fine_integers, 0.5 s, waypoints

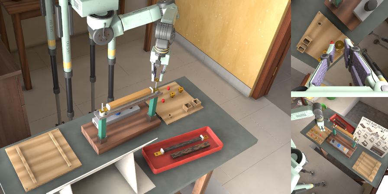R 592 108 201, 0 1 -100, -72 -69 -1, 21. Base. Camera 1525 -690 1166, -58 46 -67, 55 83 10
59234,10795,20111,-28839,12312,-3,2095,0,0,0

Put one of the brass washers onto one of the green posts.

66262,7055,29302,-24078,20137,93,1637,-8,7,0
